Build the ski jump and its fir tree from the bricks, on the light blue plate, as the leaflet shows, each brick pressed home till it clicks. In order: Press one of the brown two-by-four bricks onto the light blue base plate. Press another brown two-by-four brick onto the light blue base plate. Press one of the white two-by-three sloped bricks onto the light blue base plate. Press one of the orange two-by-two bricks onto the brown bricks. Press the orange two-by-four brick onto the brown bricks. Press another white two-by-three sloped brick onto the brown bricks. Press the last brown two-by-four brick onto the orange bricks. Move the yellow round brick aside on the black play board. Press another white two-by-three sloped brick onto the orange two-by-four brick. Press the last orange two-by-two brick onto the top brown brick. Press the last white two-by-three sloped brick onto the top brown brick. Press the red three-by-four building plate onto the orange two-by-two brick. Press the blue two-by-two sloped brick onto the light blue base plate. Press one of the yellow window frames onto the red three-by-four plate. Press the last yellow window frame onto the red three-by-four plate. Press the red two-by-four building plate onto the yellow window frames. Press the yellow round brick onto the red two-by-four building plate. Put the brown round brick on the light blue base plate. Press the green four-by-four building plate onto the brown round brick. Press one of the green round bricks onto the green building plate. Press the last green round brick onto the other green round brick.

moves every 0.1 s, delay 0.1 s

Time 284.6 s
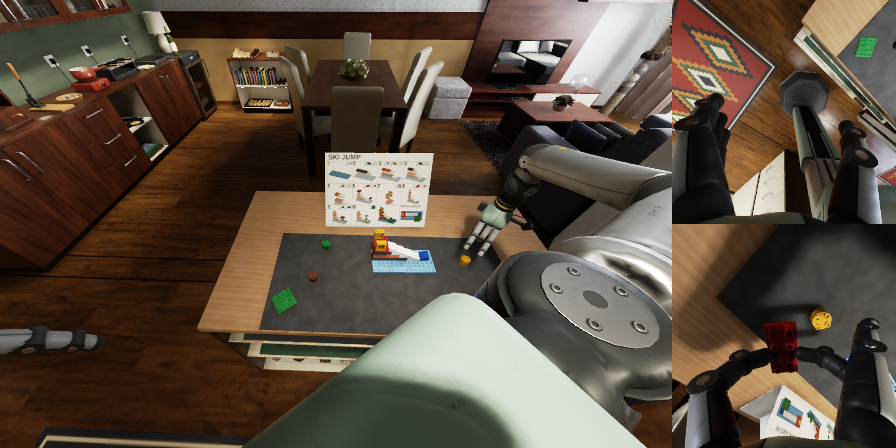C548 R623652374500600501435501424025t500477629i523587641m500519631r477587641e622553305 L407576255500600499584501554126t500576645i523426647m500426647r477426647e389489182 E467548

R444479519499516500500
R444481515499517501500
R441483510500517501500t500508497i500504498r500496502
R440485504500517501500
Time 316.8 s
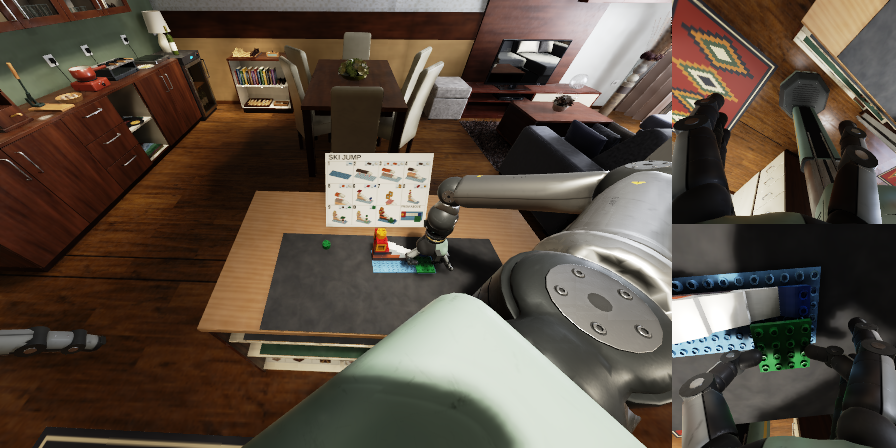C548 R579669352510600498600491501045t500467630i523578645m500530634r477584643e617555312 L407576255500600499584501554126t500576645i523426647m500426647r477426647e389489182 E467548

R500503500
R500506499
R500507499
R501508499
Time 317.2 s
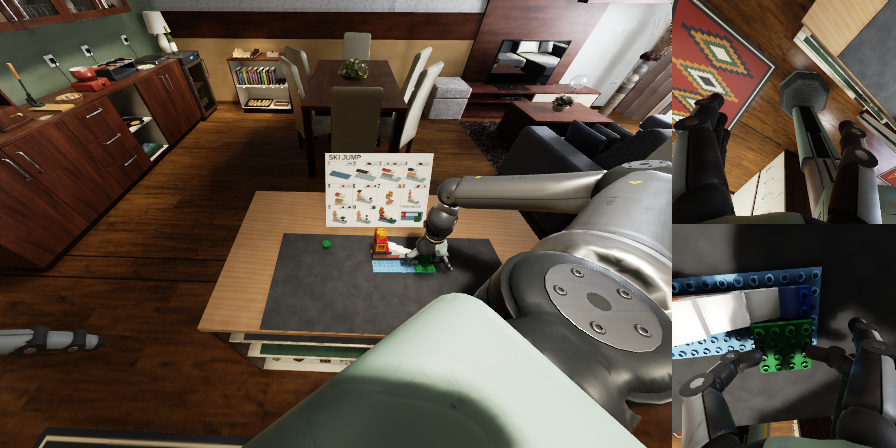C548 R579670352510600498600490501046t500468629i523578645m500531633r477584643e617556314 L407576255500600500584500554126t500576645i523426647m500426647r477426647e389489182 E467548

hold
hold
hold
R501502499t500503500m500494499r500503498
R501500499t500500501m500499500r500501500
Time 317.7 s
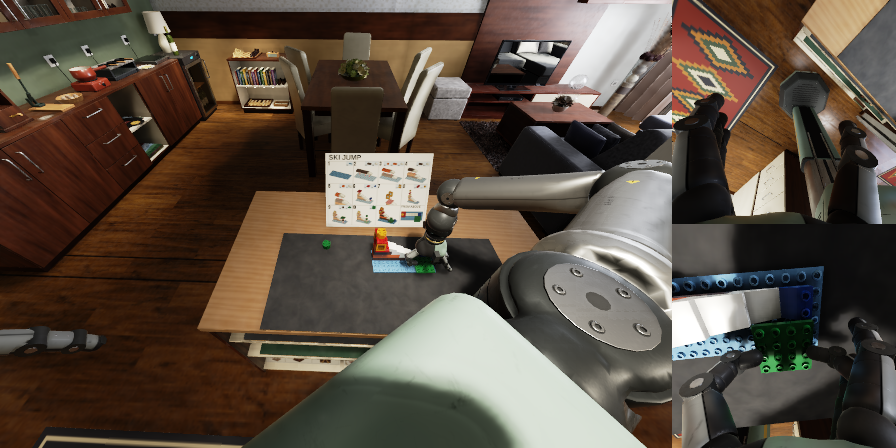C548 R579670352509600498600491501046t500468629i523578645m500531633r477583644e617555314 L407576255500600499584500554126t500576645i523426647m500426647r477426647e389489182 E467548

R501499499t500499500m500501501
R501498499t500500499m500500501
R501496499t500499499m500501501
R500494499t500499500i500502499m500502502
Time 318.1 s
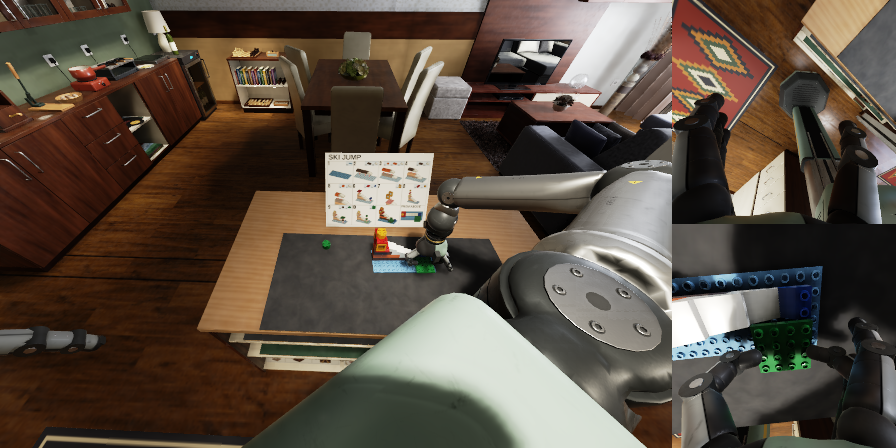C548 R579670352510600498600490501047t500467629i523578645m500531633r477584643e617555313 L407576255500600499584501554126t500576645i523426647m500426647r477426647e389489181 E467548

R499493498t500494504i500504498m500506507r500503498
R500490498t500490508i500512493m500510510r500509494
R502483497501502500500i500516491m500507507r500510493
R507479494501506500500i500516490m500501501r500510493
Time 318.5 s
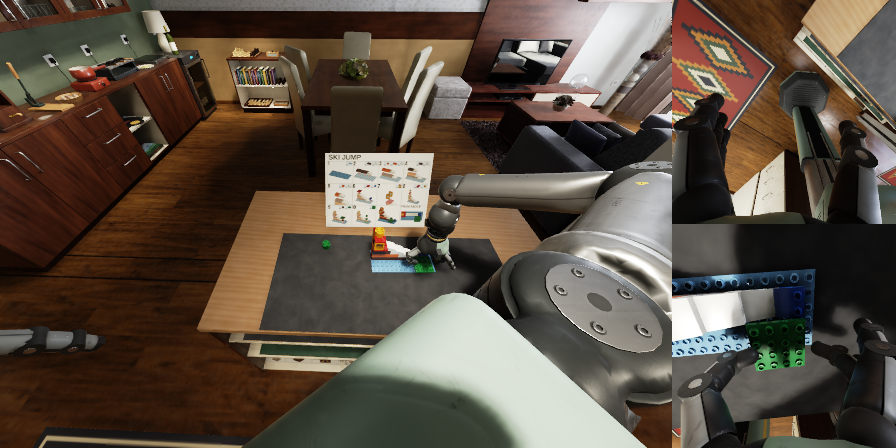C548 R579665351510600498600490500064t500460636i523589639m500541642r477591639e619555310 L407576255500600499584501554126t500576645i523426647m500426647r477426647e389489181 E467548

R520481484501516500500t500498501i500512491m500497497r500509493e517504470
R535487473501526501500t500505497i500508493m500499498r500509493e523504457
R544492466501533501500t500506496m500497495e524497449
R549495463501536500500t500504498m500496493e520488449
